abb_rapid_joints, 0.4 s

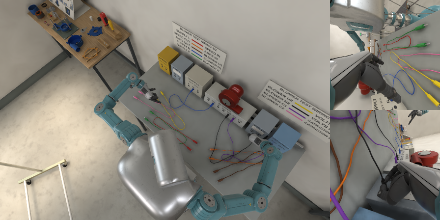R joints 54 39 -48 67 94 -55 -102, 612 -249 50, 55 4 -83, -7 100 0, 3, tips 19 34 106, 18 58 107, 7 46 63. L joints -15 69 24 96 122 -82 -133, 380 424 145, 58 -27 -77, 42 91 0, 72, tips 15 12 123, 15 -105 124, 6 -44 74. Torso joints 352. Base. Camera 29 -170 1358, 23 35 -91, 69 -72 -11
T_ROB_R: MoveAbsJ [53.8,39.2,-47.7,66.9,94.1,-54.9,-101.6], vmax, fine, tool0;
T_ROB_R: g_MoveTo 2.7;
T_ROB_R: Set_thumb [19.0,34.0,106.4];
T_ROB_R: Set_index [18.4,57.7,107.4];
T_ROB_R: Set_middle [6.5,45.7,62.7];
T_ROB_L: MoveAbsJ [-14.9,69.5,23.6,95.8,122.3,-82.5,-133.3], vmax, fine, tool0;
T_ROB_L: g_MoveTo 71.9;
T_ROB_L: Set_thumb [15.2,12.2,123.0];
T_ROB_L: Set_index [15.5,-105.4,123.8];
T_ROB_L: Set_middle [6.1,-44.0,74.1];
Set_torso [352.2];
Set_base [0.0,0.0,0.0];

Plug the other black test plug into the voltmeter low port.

T_ROB_R: MoveAbsJ [57.1,35.3,-47.1,57.6,96.3,-58.9,-109.1], vmax, fine, tool0;
T_ROB_R: g_MoveTo 0.0;
T_ROB_R: Set_thumb [19.9,50.8,97.3];
T_ROB_R: Set_index [22.4,42.7,97.4];
T_ROB_R: Set_middle [6.6,45.4,62.0];
T_ROB_L: MoveAbsJ [-14.3,69.8,22.8,95.6,122.5,-82.2,-133.3], vmax, fine, tool0;
T_ROB_L: g_MoveTo 71.8;
T_ROB_L: Set_thumb [15.2,12.0,123.1];
T_ROB_L: Set_index [15.9,-105.7,124.2];
T_ROB_L: Set_middle [6.1,-43.9,74.0];
Set_base [0.0,0.2,0.0];
